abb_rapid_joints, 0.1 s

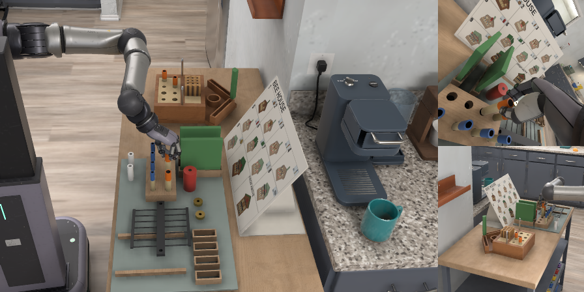R joints 60 82 -56 106 132 -80 -82, -240 -518 955, 0 0 -100, -37 -93 0, 10, tips 12 28 104, 20 50 105, 5 50 105, -8 34 50. Torso joints 799. Base. Camera -1289 -403 1897, 74 -19 -65, -19 -98 6
MoveAbsJ [59.8,82.1,-55.5,106.4,132.2,-80.4,-82.2], vmax, fine, tool0;
g_MoveTo 10.0;
Set_thumb [12.4,27.6,103.8];
Set_index [20.3,49.9,105.0];
Set_middle [5.3,50.4,104.7];
Set_ring [-8.3,33.8,49.7];
Set_torso [799.4];
Set_base [0.0,0.0,0.0];

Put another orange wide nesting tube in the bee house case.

MoveAbsJ [59.3,82.0,-56.2,106.5,131.9,-81.2,-81.5], vmax, fine, tool0;
g_MoveTo 0.0;
Set_thumb [13.4,38.0,100.6];
Set_index [19.0,44.7,103.3];
Set_middle [5.1,45.5,102.8];
Set_ring [-8.3,33.8,48.9];
Set_base [-0.2,-0.2,0.0];
